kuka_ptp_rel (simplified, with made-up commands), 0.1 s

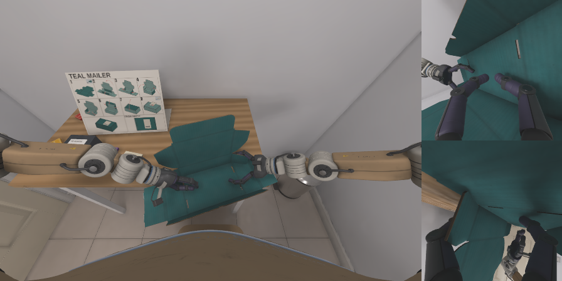R joints 67 45 -117 102 3 2 -45, 378 -96 887, 27 79 -55, -96 18 -21, 97, tips 0 -55 146, 0 59 144. L joints 72 44 -113 117 -19 -4 56, 281 68 905, 1 -74 -67, 0 67 -74, 9, tips 0 13 146, 0 -13 146. Torso joints 572. Base. Head 0 52. Camera 89 0 1435, 62 0 -78, 0 -100 0

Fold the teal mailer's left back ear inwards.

R: GRIP(81.6)
R: SET_thumb({thumb_x 0.0, thumb_y 1.8, thumb_z -0.1})
R: SET_index({index_x 0.0, index_y -1.0, index_z -1.0})
L: PTP_REL {A1 0.09, A2 0.03, A3 0.03, A4 0.02, A5 -0.07, A6 0.06, A7 0.07}
L: GRIP(9.1)
